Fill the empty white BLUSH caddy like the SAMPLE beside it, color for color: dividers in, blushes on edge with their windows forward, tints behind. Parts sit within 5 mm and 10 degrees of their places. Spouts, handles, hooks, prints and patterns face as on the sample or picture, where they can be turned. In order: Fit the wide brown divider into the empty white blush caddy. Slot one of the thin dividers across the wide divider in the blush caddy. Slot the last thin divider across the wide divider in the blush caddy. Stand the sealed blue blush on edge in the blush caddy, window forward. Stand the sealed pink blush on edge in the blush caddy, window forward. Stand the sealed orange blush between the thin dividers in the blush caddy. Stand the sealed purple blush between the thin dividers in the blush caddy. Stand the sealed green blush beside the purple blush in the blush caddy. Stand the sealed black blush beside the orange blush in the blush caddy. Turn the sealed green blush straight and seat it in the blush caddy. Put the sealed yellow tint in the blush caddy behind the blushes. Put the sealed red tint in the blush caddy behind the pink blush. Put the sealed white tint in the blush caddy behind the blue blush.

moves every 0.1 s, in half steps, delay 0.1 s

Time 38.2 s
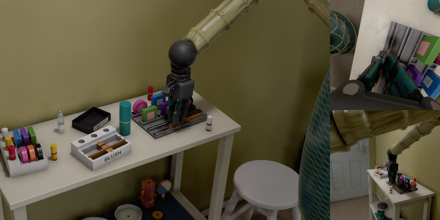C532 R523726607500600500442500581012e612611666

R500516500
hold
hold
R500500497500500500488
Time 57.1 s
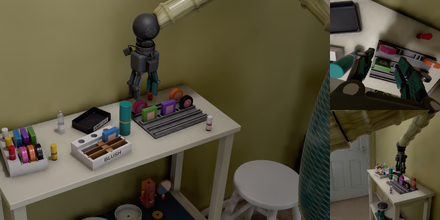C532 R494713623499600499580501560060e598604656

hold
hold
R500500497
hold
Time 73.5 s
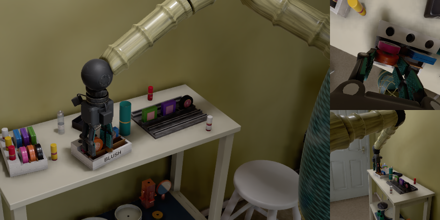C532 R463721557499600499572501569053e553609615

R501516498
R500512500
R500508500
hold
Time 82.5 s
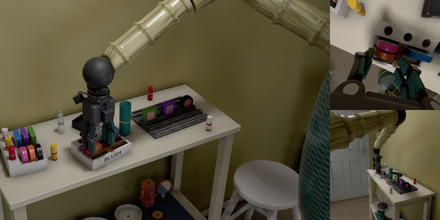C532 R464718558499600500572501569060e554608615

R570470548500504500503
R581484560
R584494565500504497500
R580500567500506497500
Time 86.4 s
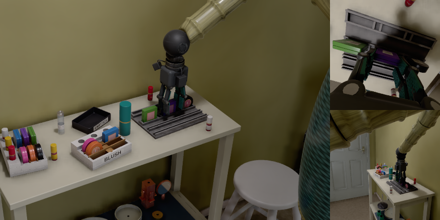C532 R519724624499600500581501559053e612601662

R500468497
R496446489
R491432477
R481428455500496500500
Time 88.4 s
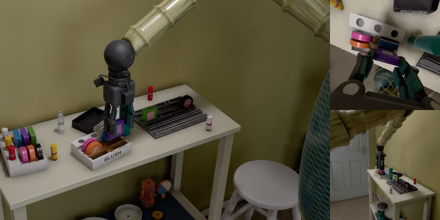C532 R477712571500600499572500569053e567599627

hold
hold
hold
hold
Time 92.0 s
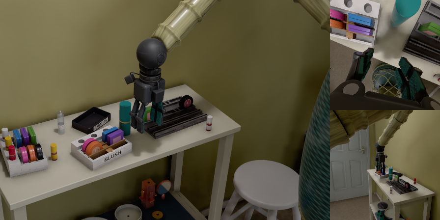C532 R500712579499600500576501565063e583591639

R511506603501508498500
R504508596500506500500
R500510582500506500500
R497510564
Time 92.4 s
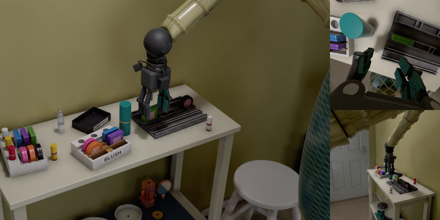C532 R503713598499600500580501561063e595595649

R499510541
R499508523
R499504510
hold
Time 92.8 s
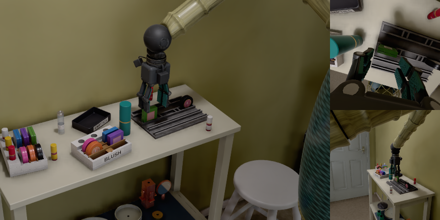C532 R503715611499600499581501559063e598597653

hold
hold
R498510499
R497520500
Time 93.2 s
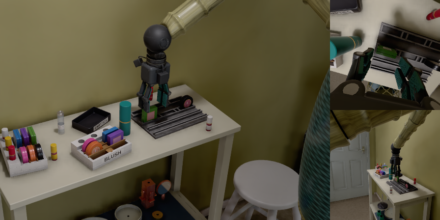C532 R503716611499600500581501559063e598597653

R496530502
R497532500
R500526500
R500516500
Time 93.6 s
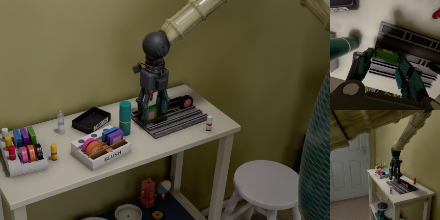C532 R503722612499600499581501559064e596600653

R501508498
hold
hold
R498500499500500500488
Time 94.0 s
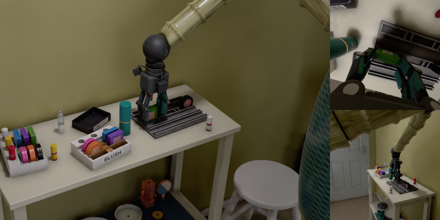C532 R503724612499600500581501559064e595601653

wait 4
R500498500500500500497
hold
hold
hold
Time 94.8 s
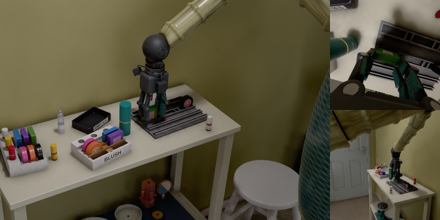C532 R503724612499600499581501559053e595601653

R500486500
R500470497
R499450480
R494438461500498500500
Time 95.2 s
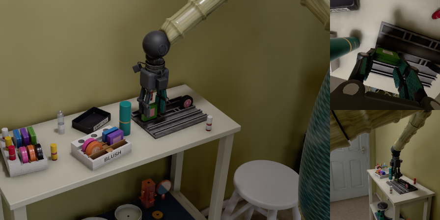C532 R503720611499600499581501559053e596600653

R490440436501494498500
R484450415501492498500
R478464404500492500500
R472476401500492500500
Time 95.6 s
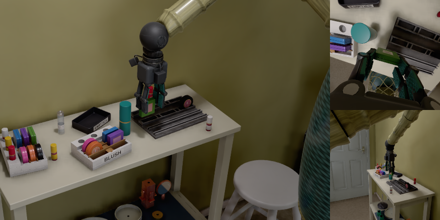C532 R500708599499600500579501562053e593592647

R461488405500492500500
R450498409498492499500
R440508419498492499500
R436516434499494502500
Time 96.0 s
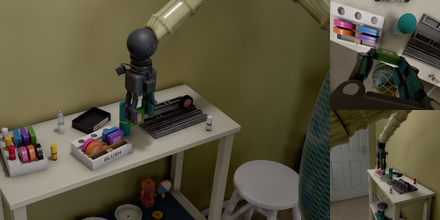C532 R491706575500600500574500567053e580591635

R447528454499496502500
R465538473
R484534488
R497524497
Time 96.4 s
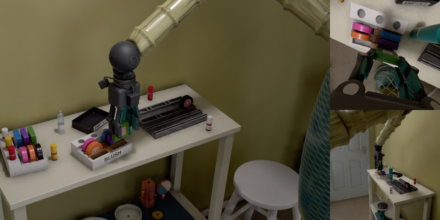C532 R481712567500600500572500569053e568597627

R502510501
hold
hold
hold
hold
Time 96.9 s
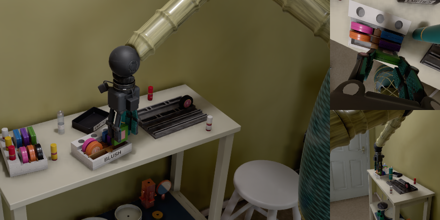C532 R481714566500600499572501569053e567598626

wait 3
R500506500
R500512500500498500500
R500512500
R500510500
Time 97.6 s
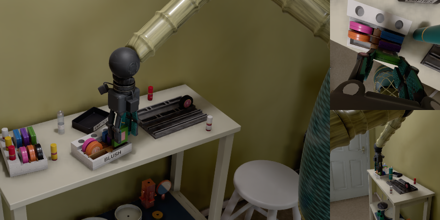C532 R481716567500600499572501569053e567599626

R500510500
R500512500
R500514500
R500516500
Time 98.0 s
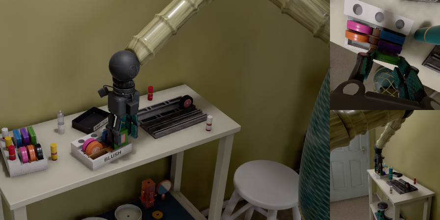C532 R481718567500600499572501570053e566600626

R501516498
R501516498
R500512500
R500506500
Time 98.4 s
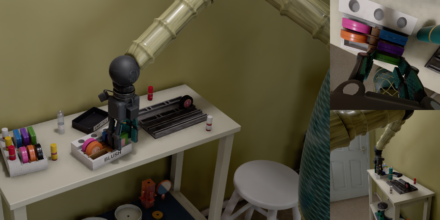C532 R481722567500600499572501570053e565602626

R500502500
hold
hold
R500500500500500500507
hold
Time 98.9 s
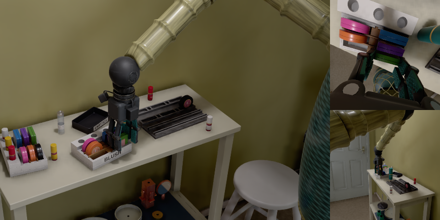C532 R481723567500600499572501570053e564603626

hold
hold
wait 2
R500486500
R503470503
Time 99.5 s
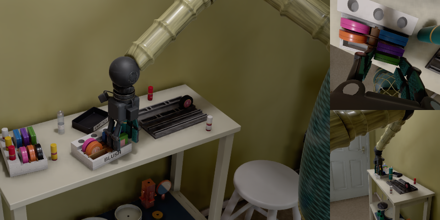C532 R481723567500600499572501570061e564603626

R515458519
R534456540500502500500
R553466564500504500500
R567484582501504498500
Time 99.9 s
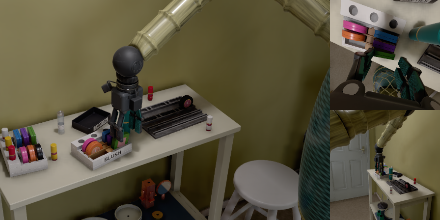C532 R484714571499600499572501569061e570597630

R570498587501506498500
R570498587501506498500
R570498584500506497500
R570498584
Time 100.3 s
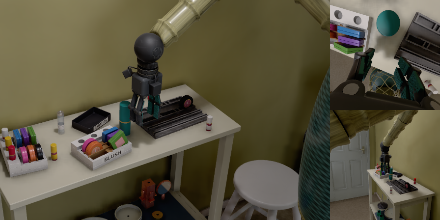C532 R499712589499600500575501566061e587593643

R570500587500506500500
R570500584500506500500
R570500584501506498500
R570500584501506498500
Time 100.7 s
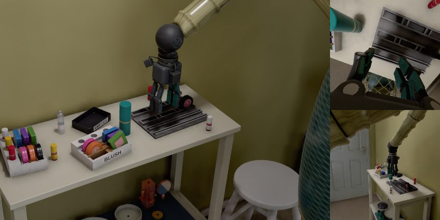C532 R514712608499600499577502563060e606593655

R567502582501506498500e589512541
R564504579501504498500
R554506566
R542510552501502498500
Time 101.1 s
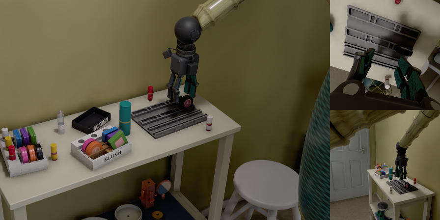C532 R529713626499600499580501560061e626595664

R526514534
R514512517
R506506505
R502502501
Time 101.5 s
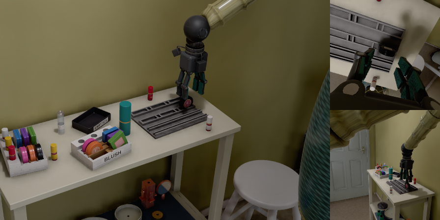C532 R535716635499600500580501559061e634597667

hold
hold
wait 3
R497498497
hold
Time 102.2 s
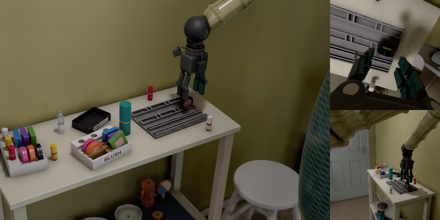C532 R536716635500600500580500559061e634597667

hold
R501500498
hold
R500506500
R497518503500502500500
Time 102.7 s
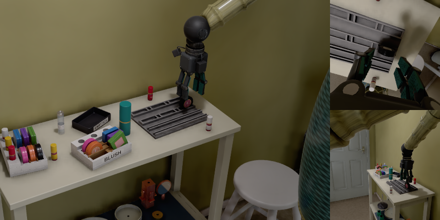C532 R535716635500600500580500559061e634597667

R497530503500504500500
R497540500
R500538500
R500528500
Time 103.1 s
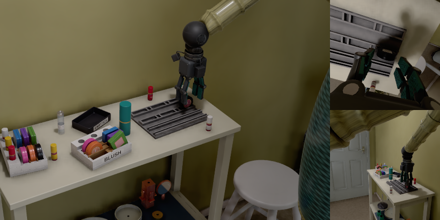C532 R535721635500600500582500558060e631600667

R501516498
hold
hold
R498498499500500500490
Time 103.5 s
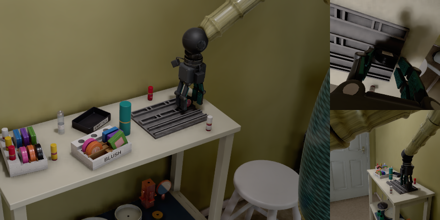C532 R535726635500600500581500558061e629601668

hold
hold
hold
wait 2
R500484500
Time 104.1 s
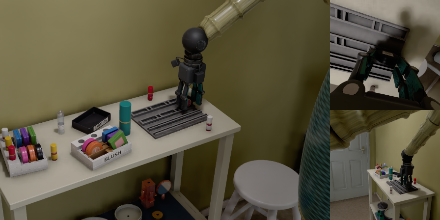C532 R535726635500600500581500558053e629601668

R498466496
R488444484
R474432466500498500500
R454434447500496500500
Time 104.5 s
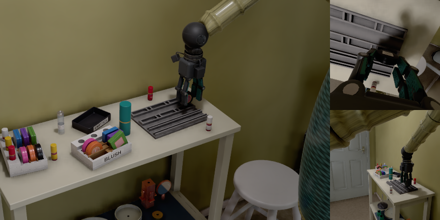C532 R534719634499600500581501558053e631598667

R440450426500496500500
R432470417500496500500
R429486414500496500500
R427494413500496500500e409498461
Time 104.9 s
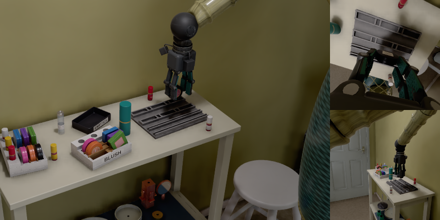C532 R522708619499600500580501560053e619591659

R427498413500494500500e409504458
R429500414e413502454
R429500414499496502500e414506449
R427500413499494502500e417506446
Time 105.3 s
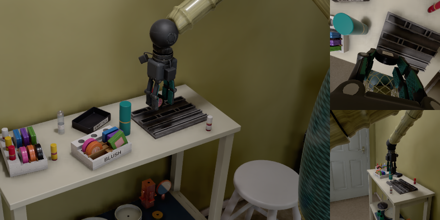C532 R506708601500600500578500563053e598591649

R427500413499494502500
R427500413499496502500
R427500413499496502500
R427500416500496503500
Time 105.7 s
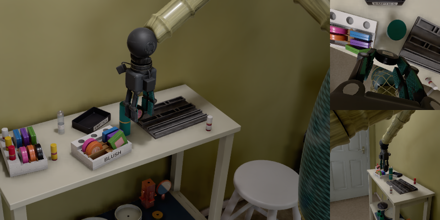C532 R490707582500600500575500566053e580593637

R429502414500496500500
R430508416500496500500
R432520420499496502497
R447528438
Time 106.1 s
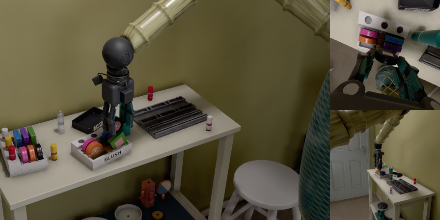C532 R475708563501600500573500568053e564597622

R464532459500498503500
R483532480
R495524493
R500514503
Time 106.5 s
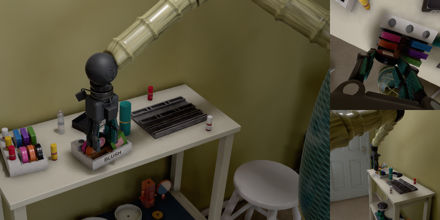C532 R466714553500600500572500569053e555603613

hold
hold
R500498500
R500500500
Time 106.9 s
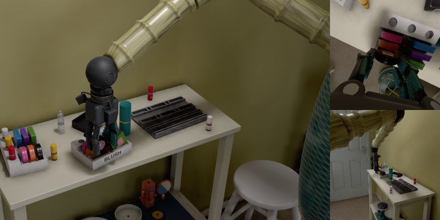C532 R466717553500600500572501569053e555604613

R500506500
R500510500
R499510502500502500500
R500508500
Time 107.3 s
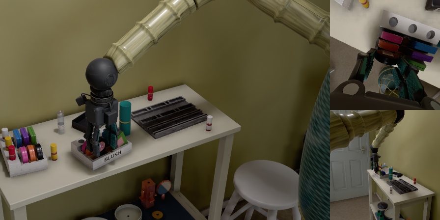C532 R466718553500600500572501569053e554605613

R500510500
R500512500
R500514500
R501518498
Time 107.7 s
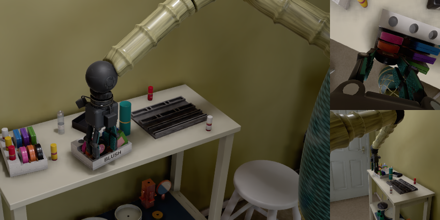C532 R466720553500600500573501569053e554606613

R501518498
R501516498
R500510500
R500506500
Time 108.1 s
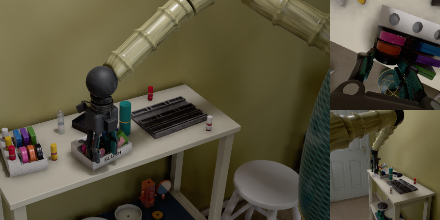C532 R466724553500600500573501569053e553608613

hold
hold
hold
R500500500500500500507
